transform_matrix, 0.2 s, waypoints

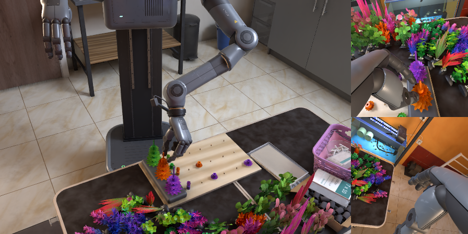R 501 -235 514, 0 0 -100, 100 0 0, 96, tips 17 -13 122, 29 106 123, 6 107 125, -18 107 121. L 565 50 120, 15 -43 -89, -81 -57 13, 6, tips 17 -30 124, 25 -62 126, 6 -44 72, -13 -40 64. Camera 1417 -81 929, -79 14 -60, 15 99 3
right matrix: 0.000 1.000 -0.001 0.501 1.000 0.000 0.001 -0.235 0.001 -0.001 -1.000 0.514; gripper: 0.096; thumb: 0.017 -0.013 0.122; index: 0.029 0.106 0.123; middle: 0.006 0.107 0.125; ring: -0.018 0.107 0.121
left matrix: 0.561 -0.814 0.154 0.565 -0.702 -0.566 -0.433 0.050 0.439 0.134 -0.888 0.120; gripper: 0.006; thumb: 0.017 -0.030 0.124; index: 0.025 -0.062 0.126; middle: 0.006 -0.044 0.072; ring: -0.013 -0.040 0.064

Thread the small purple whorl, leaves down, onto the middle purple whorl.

right matrix: 0.000 1.000 -0.001 0.500 1.000 0.000 0.000 -0.234 0.000 -0.001 -1.000 0.515
left matrix: 0.560 -0.814 0.155 0.555 -0.701 -0.566 -0.434 0.094 0.441 0.134 -0.888 0.120; thumb: 0.017 -0.031 0.124; index: 0.025 -0.061 0.126; middle: 0.006 -0.044 0.075; ring: -0.013 -0.040 0.066
